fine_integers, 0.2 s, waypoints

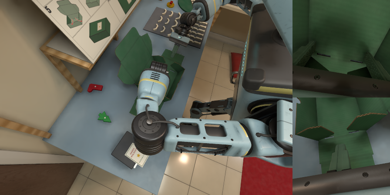R 412 -174 59, 6 70 -71, 100 -7 1, 0. L 435 82 15, 0 0 -100, -100 6 0, 108. Base. Camera 369 444 726, 12 -40 -91, -93 -38 5
41201,-17420,5888,-18291,-17183,-7642,0,43511,8176,1472,-21480,22911,15,10756,0,0,0

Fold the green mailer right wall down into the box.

41375,-15996,5936,-18294,-17159,-7643,0,43419,8183,-32,-21536,22960,79,10809,-1,6,0
